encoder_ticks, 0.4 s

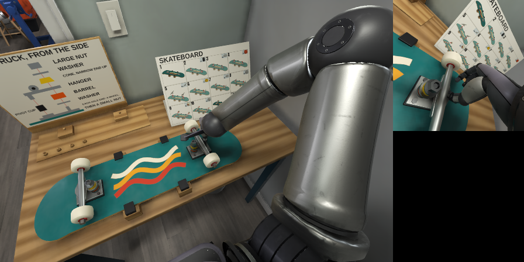R joints 145 30 5 126 48 34 -55, 461 -221 109, 0 1 -100, 94 -34 -1, 17, tips 11 20 104, 13 61 105, 5 37 62, -8 33 55. Torso joints 791. Base. Head -25 52. Camera 112 -31 638, 56 -26 -78, -42 -91 0
3694,2393,2105,3485,2595,2435,1421,17,11,20,104,13,61,105,5,37,62,-8,33,55,791,0,0,2048,1764,2639

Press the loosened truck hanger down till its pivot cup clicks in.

3743,2372,2089,3507,2629,2423,1406,22,15,15,106,13,61,105,5,37,62,-8,33,55,790,0,0,2048,1765,2638
